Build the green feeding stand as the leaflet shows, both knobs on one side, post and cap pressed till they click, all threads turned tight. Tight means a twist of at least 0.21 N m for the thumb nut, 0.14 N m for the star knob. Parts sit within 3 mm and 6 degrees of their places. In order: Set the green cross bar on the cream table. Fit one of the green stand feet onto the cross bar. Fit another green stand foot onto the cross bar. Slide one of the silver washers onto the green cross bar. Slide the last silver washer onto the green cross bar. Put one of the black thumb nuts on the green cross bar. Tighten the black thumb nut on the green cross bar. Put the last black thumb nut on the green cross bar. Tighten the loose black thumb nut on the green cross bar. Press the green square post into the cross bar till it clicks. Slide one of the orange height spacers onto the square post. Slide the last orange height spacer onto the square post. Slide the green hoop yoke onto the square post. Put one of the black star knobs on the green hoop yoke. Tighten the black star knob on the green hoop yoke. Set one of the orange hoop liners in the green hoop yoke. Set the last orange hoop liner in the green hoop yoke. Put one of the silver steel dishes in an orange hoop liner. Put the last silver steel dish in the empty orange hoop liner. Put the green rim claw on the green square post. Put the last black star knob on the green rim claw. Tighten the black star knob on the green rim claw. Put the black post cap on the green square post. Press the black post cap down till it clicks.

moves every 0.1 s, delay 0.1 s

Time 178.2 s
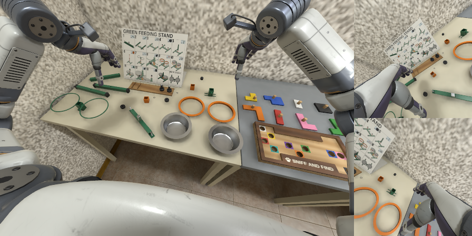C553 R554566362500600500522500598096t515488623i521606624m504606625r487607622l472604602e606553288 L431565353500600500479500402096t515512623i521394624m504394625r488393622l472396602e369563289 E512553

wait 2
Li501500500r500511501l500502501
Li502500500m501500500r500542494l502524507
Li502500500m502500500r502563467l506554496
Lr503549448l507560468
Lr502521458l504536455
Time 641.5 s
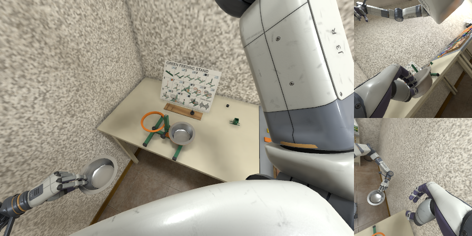C552 R434502324500600499406500466030t515524624i524569626m506570626r490540566l479539560e521496312 L403632272556573539439568459000t514461624i523446625m505447626r490457556l478458551e380587174 E484552

hold
hold
hold
hold
L499500500
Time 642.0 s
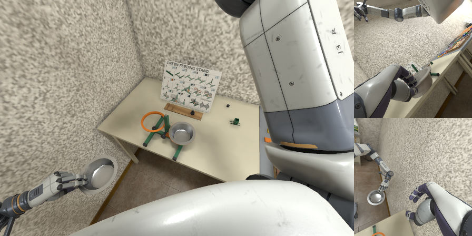C552 R434502324500600499406500466030t515524624i524569626m506570626r490540566l479539560e520496312 L402632272556573539439568459000t514461624i523446625m505447626r490457556l478458551e379587173 E484552

Lt502484494m500511494
hold
R501502500 L501502500
R501506500e500506500 L500506500e500506500
R500511500e499512499 L500511500e500512499
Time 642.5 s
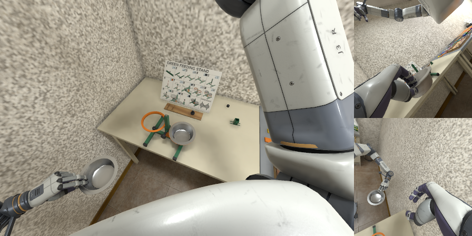C552 R434502324500600499406500466030t515524624i524569626m506570626r490540566l479539560e520496312 L402632272556573539439568459000t514461624i523446625m506447626r490457556l478458551e379587174 E484552

R499516500e499517499 L499516500e500517499
R499520500e500520500 L499520500e500519500
R500524500e502522502 L500523500e501522500
R501526500e503523503 L500525500e501524501
R501524501e502523502 L501524500e501523501
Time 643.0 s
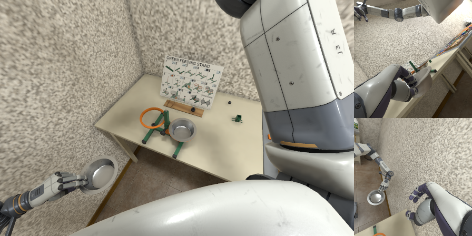C552 R434504324500600499406500466030t515524624i524569626m506570626r490540566l479539560e521496313 L402633272556573539439568459000t514462624i523446625m506447626r490457556l478458551e380588174 E484552

R500522501e500521501 L501522500e500521500
R499519500e499520499 L500519500e500520500
R500519499e499520499 L499519500e500520500
R500520499e500521500 L500520500e500521500
R500520500e500520500 L501520500e500520500
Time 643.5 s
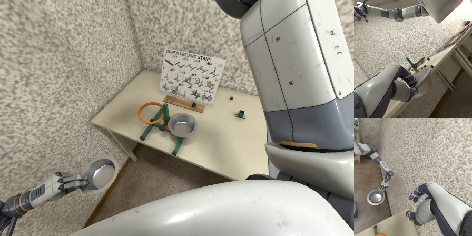C552 R434504324500600499406500466030t515524624i524569626m506570626r490540566l479539560e521497313 L402634272556573539439568459000t514462624i523446625m506447626r490457556l478458551e380588174 E484552

R500520500e500520500 L501520500e500520500
R500520500e500520500 L500519500e500520500
R500520500e500520500 L499520500e500520500
R500520500e500520500 L500520500e500520500
R500520500e500520500 L500520500e500521500
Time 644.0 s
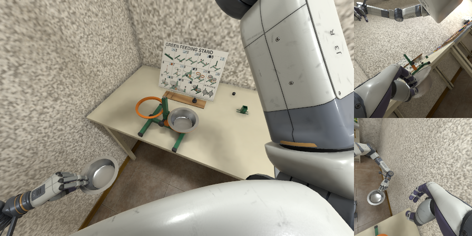C552 R434504324500600499406500466030t515524624i524569626m506570626r490540566l479539560e521497313 L402634272556573539439568459000t514462624i523446625m506447626r490457556l478458551e380588174 E484552

R500519500e500520499 L500519500e500520499
R500519500e499520499 L500519500e500520499
R500521500e500521500 L500521500e500521500
R500520500e500520500 L500520500t503484495e500520500
R500520500e500520500 L500519500e500520500
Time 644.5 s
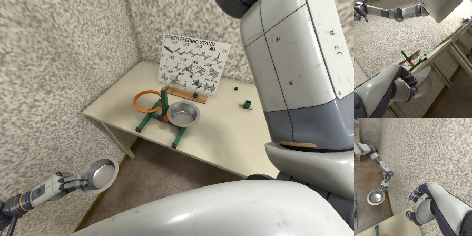C552 R434504324500600499406500466030t515524624i524569626m506570626r490540566l479539560e521496313 L402634272556573539439568459000t514462624i523446625m506447626r490457556l478458551e380588174 E484552

R500521499e500520500 L500520500e500520500
R500520500e500520500 L500520500e500520500
R500519500e500520500 L500519500e500520500
R500517500e499519499 L500517500e500519499
R500514500e497517496 L500514500e499516498
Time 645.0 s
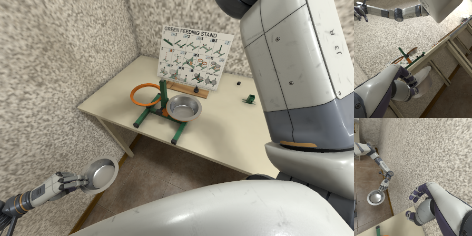C552 R434503324500600499406500466030t515524624i524569626m506570626r490540566l479539560e521496313 L402633272556573539439568459000t514462625i523446625m506447626r490457556l478458551e380588174 E484552

R500508500e497512496 L500509500e499511498
R501504500e499505499
R501501500
hold
hold
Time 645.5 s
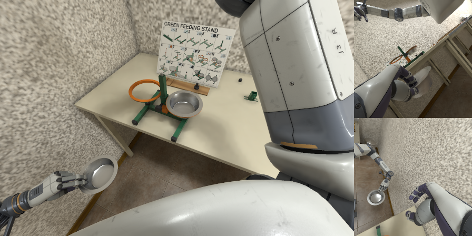C552 R434502324500600499406500466030t515524624i524569626m506570626r490540566l479539560e520496312 L402632272556573539439568459000t514462625i523446625m506447626r490457556l478458551e379587174 E484552

hold
R500499500 L500499499
R500493500e500493500 L500493499e500493500
R500484499e500484500 L500484500e500484500
R500477499e499479499 L500477500e500479500
R500474500e496478497 L500474500e500478499
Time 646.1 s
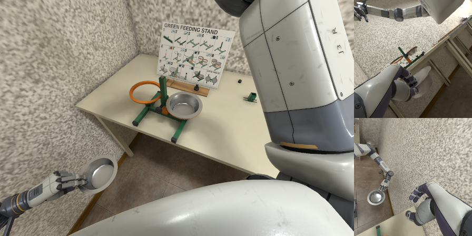C552 R434501324500600499406500466030t515524624i524569626m506570626r490540566l479539560e520494311 L402631272556573539439568459000t514462625i523446625m506447626r490457556l478458551e379585173 E484552

R500476500e497478498 L500476500e500478499
R500480500e500480500 L500480500e500480500
R500482500e501481501 L500482500e501481500
R500482500e501481501 L500482500e501481500
R500486500e504482504 L500486500e501482501
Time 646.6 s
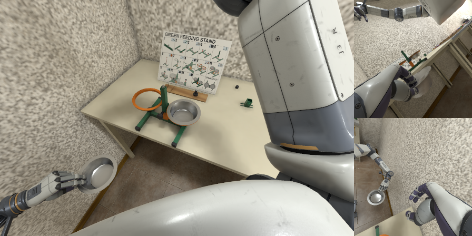C552 R434500324500600499406500466030t515524624i524569626m506570626r490540566l479539560e519494311 L402630272556573539439568459000t514462625i523446625m506447626r490457556l478458551e379585173 E484552

Re505489504 L500493500e501490501
L500499500
hold
hold
hold
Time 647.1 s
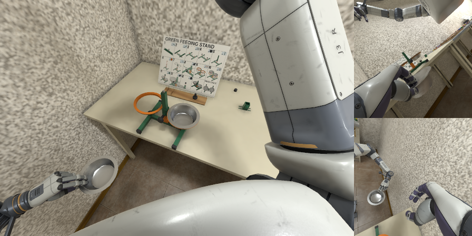C552 R434502324500600499406500466030t515524624i524569626m506570626r490540566l479539560e520496312 L402632272556573539439568459000t514462625i523446625m506447626r490457556l478458551e379587173 E484552

L501488501500501500500
L502475503500503500500e498497500
L503463507500505500500e496498504
L505454512500506500500e489492509
L509452519500507500500e480486518
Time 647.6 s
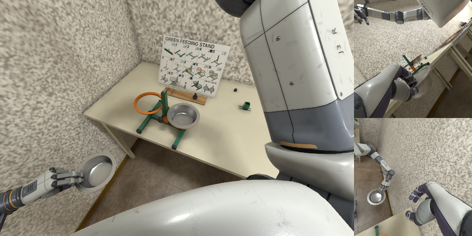C552 R434502324500600499406500466030t515524624i524569626m506570626r490540566l479539560e520496312 L403620274558574536437568462000t514462625i523446625m506447626r490457556l478458551e377585175 E484552

L512456525500507499500e479491526
L514460531500507499500e480497534
L516465535501507499500e478492540
L516473534501506499500
L514479531500504500500e488501538
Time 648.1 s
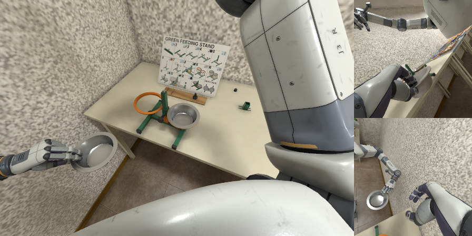C552 R434502324500600499406500466030t515524624i524569626m506570626r490540566l479539560e521496312 L411598290562573527432568472000t514462625i523446625m506447626r490457556l478458551e365579194 E484552

L514482531500504500500e499521540
L517483535501505499500t502484494i499508497e507534549
L518484539501505499500e508529555
L520486543501505500500
L522487546501506500500
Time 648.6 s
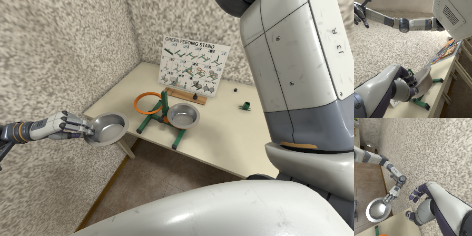C552 R434502324500600499406500466030t515524624i524569626m506570626r490540566l479539560e520496312 L420588308565573521430568478000t514461625i523446625m506447626r490457556l478458551e367591222 E484552

L523490548501507500500
L523493548500506500500
L523496548500506500500
L523498547501507500500
L522502546501507500500
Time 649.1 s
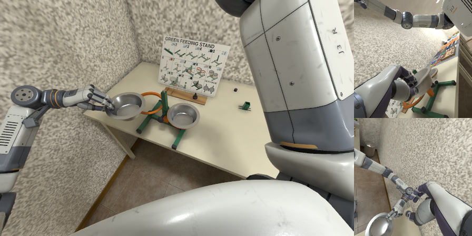C552 R434502324500600499406500466030t515524624i524569626m506570626r490540566l479539560e520496312 L433585334567573512428568487000t514461624i523446625m506447626r490457556l478458551e378593256 E484552

L521505543501507500500
L517508536501506500500e525486540
L514510530500506500500
L511513524500506500500
L509515520500507500500
